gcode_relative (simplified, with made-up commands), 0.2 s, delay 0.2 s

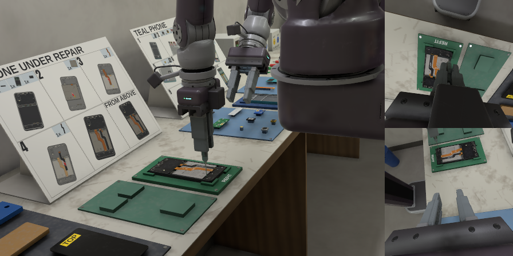R 371 -228 118, 0 67 -75, 100 1 1, 32. L 348 0 90, 1 0 -100, -4 100 0, 12. Base. Camera -75 730 428, 49 -80 -34, -87 -49 -9

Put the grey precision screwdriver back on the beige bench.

T2 G91 G1 X-0.3 Y1.1 Z-0.2 A0.0 B0.0 C25.5 S0.2
